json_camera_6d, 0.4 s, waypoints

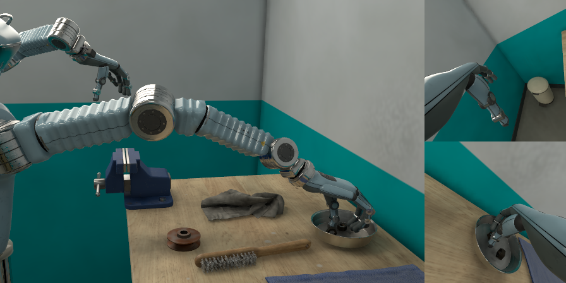R 309 193 1061, 2 96 27, 100 -3 4, 31, tips 16 65 127, 25 112 127, 7 112 127, -11 112 123, -28 115 106. L -316 -150 1408, -3 96 27, -54 21 -82, 108, tips 16 -23 126, 25 -155 127, 6 -155 127, -11 -156 122, -28 -156 103. Camera 500, 3 -96 -27
{"right": {"position": [0.309, 0.193, 1.061], "rotation": [-0.049, -0.273, 0.961, 0.999, -0.035, 0.041], "gripper": 0.031, "thumb": [0.016, 0.065, 0.127], "index": [0.025, 0.112, 0.127], "middle": [0.007, 0.112, 0.127], "ring": [-0.011, 0.112, 0.123], "little": [-0.028, 0.115, 0.106]}, "left": {"position": [-0.316, -0.150, 1.408], "rotation": [0.843, 0.167, -0.512, -0.538, 0.213, -0.816], "gripper": 0.108, "thumb": [0.016, -0.023, 0.126], "index": [0.025, -0.155, 0.127], "middle": [0.006, -0.155, 0.127], "ring": [-0.011, -0.156, 0.122], "little": [-0.028, -0.156, 0.103]}}

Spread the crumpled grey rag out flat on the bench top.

{"right": {"position": [0.301, 0.146, 1.058], "rotation": [-0.058, -0.273, 0.960, 0.998, -0.037, 0.050], "gripper": 0.028, "thumb": [0.016, 0.066, 0.126], "index": [0.025, 0.112, 0.127], "middle": [0.007, 0.113, 0.127], "ring": [-0.011, 0.112, 0.123], "little": [-0.027, 0.114, 0.106]}, "left": {"position": [-0.316, -0.151, 1.408], "rotation": [0.843, 0.167, -0.512, -0.538, 0.213, -0.816], "gripper": 0.108, "thumb": [0.016, -0.023, 0.126], "index": [0.025, -0.155, 0.127], "middle": [0.006, -0.155, 0.127], "ring": [-0.011, -0.156, 0.122], "little": [-0.028, -0.156, 0.103]}}
